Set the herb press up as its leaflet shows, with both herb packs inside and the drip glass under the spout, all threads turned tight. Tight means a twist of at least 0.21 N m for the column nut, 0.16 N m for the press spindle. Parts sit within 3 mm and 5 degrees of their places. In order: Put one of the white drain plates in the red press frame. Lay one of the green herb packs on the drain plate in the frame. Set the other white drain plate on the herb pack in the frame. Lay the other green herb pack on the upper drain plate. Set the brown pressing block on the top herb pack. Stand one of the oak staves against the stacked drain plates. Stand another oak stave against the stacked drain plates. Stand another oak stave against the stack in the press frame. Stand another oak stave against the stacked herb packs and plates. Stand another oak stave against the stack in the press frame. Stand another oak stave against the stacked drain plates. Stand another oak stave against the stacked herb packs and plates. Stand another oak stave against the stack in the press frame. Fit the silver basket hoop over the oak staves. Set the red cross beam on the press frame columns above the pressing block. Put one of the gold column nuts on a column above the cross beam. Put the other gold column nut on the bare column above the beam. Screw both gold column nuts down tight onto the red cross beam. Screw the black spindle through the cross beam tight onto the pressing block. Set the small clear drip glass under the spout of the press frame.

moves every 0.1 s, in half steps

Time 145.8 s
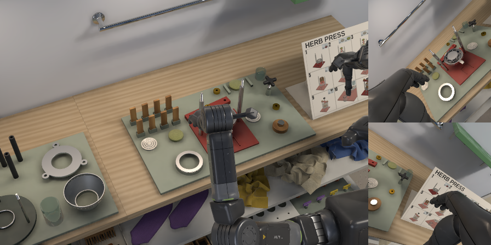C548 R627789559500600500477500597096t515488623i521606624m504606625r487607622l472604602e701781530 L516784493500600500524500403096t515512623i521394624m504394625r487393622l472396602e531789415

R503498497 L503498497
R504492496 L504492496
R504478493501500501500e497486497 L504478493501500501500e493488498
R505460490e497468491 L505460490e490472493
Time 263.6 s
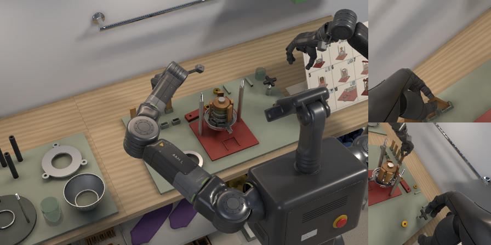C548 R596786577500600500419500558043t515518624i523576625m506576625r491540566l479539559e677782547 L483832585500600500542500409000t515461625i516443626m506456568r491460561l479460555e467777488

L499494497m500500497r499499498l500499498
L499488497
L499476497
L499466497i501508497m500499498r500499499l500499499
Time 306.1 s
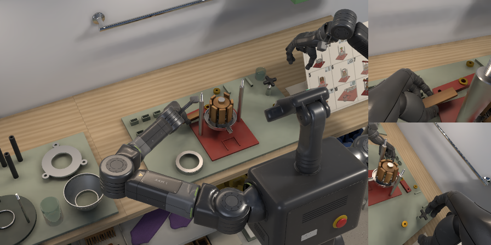C548 R596786577500600500419500558043t515518624i523576625m506576625r491540566l479539559e677782547 L499841565546585526547502412008t515469624i515436625m506456567r490459560l479460555e450788461

L495396491517502464500e488480455
L497394488519502458500e487490450
L499394482523502455500e487498446
L500396476524502452500e489504447
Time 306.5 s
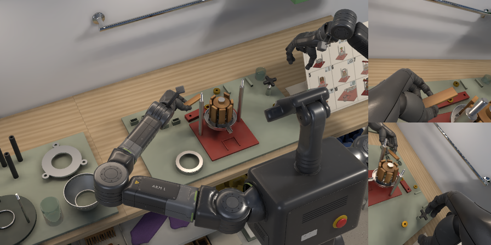C548 R596786577500600500419500558043t515518624i523576625m506576625r491540566l479539559e677782547 L500819563567565536546501411008t515469624i515436625m506456567r490459560l479460555e448785451

L503402469525502450500
L507408459523504449500
L511424446522504451500
L516444435523504455500
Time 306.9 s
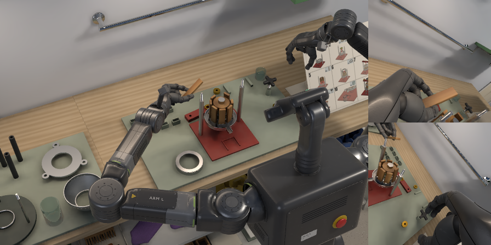C548 R595786577500600500419500558043t515518624i523576625m506576625r491540566l479539559e677782547 L501800556585533542544500410008t515469624i515436625m506456567r490459560l479460555e446788440

L522472433520502461500
L525492436515502467500
L531506442514502469500
L552514449515502467500
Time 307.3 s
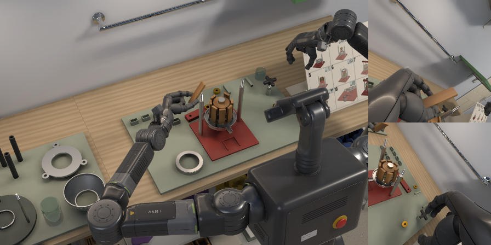C548 R595786577500600500419500558043t515518624i523576625m506576625r491540566l479539559e677782547 L506796544590507543544500410008t515469624i515436625m506456567r490459560l479460555e446796428

L575522457517502464500
L596522473518502464500e511574529
L606524489518502466500e513578559
L610522504511502476500
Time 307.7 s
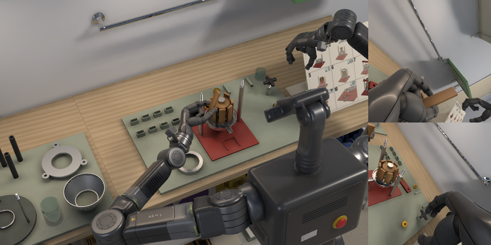C548 R595786577500600500419500558043t515518624i523576625m506576625r491540566l479539559e677782547 L522800538589481542543500410008t515469624i515436625m506456567r490459560l479460555e448810432

L610520515506502487500
L608518523
L605520526
L604518528
